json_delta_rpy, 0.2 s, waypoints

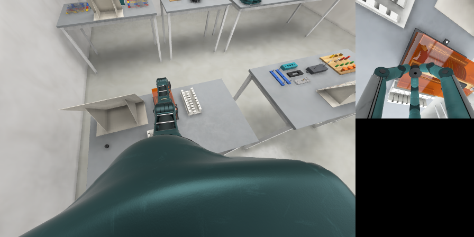R 557 -67 949, 12 -1 -99, 99 -7 12, 23, tips 0 -20 152, 18 10 152, -17 10 152. Base. Camera 91 -18 1718, 44 -13 -89, -28 -96 0

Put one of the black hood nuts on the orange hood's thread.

{"arm": {"position": {"x": -0.2, "y": -0.7, "z": -0.1}, "rotation": {"roll": 0.0, "pitch": 0.0, "yaw": -26.5}, "grip": 0.06, "thumb": {"thumb_x": 0.0, "thumb_y": 9.5, "thumb_z": -4.0}, "index": {"index_x": -14.0, "index_y": -10.0, "index_z": -7.0}, "middle": {"middle_x": 12.3, "middle_y": -6.2, "middle_z": -6.2}}}
